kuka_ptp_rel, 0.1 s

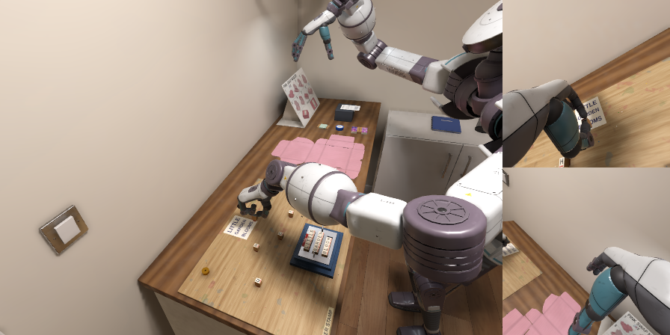R joints 115 60 -47 115 -101 107 -134, 620 -311 1374, 0 0 -100, 100 0 0, 119, tips 21 -14 152, 30 130 154, 6 130 155. L joints 112 48 -102 99 55 -53 57, 817 201 932, 0 0 -100, -99 13 0, 2, tips 24 -41 133, 27 -74 135, 9 -54 85. Torso joints 473. Base. Camera 642 915 1644, 19 -81 -56, -98 -18 -8

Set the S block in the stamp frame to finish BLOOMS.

R: PTP_REL {A1 -0.03, A2 0.05, A3 0.02, A4 -0.05, A5 0.00, A6 -0.06, A7 -0.08}
L: PTP_REL {A1 2.11, A2 1.10, A3 -1.93, A4 0.16, A5 7.04, A6 3.34, A7 -10.46}
L: GRIP(0.0)
